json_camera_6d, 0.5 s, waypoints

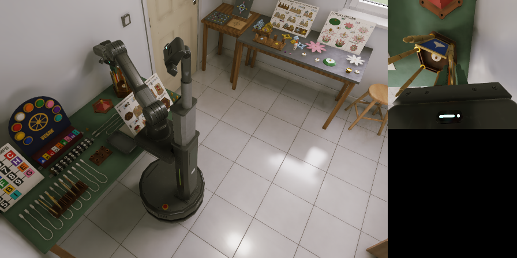R -619 -448 2007, -1 63 78, -87 -39 30, 19. Base. Camera 1469, 1 -62 -78
{"arm": {"position": [-0.619, -0.448, 2.007], "rotation": [-0.488, 0.676, -0.552, -0.873, -0.386, 0.299], "gripper": 0.019}, "base": [0.000, 0.000, 0.000]}

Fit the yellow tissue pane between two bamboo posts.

{"arm": {"position": [-0.621, -0.472, 1.949], "rotation": [-0.547, 0.648, -0.531, -0.837, -0.431, 0.336], "gripper": 0.023}, "base": [0.000, 0.000, 0.000]}
